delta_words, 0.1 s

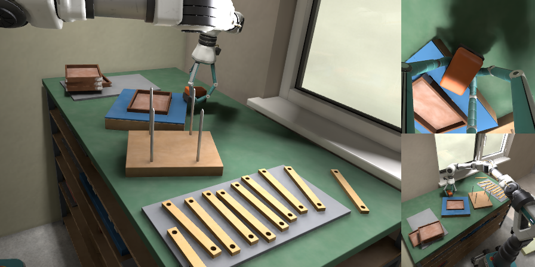R 17 433 1165, -11 99 4, 42 8 -90, 36, tips 0 -42 199, 5 15 194, -5 15 194. Base. Camera 1290, 4 44 90, 100 -8 0

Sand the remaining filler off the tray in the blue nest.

R right 1 up 1 tipaway 0 close 15t500533492i486480491m514480491 B500500500
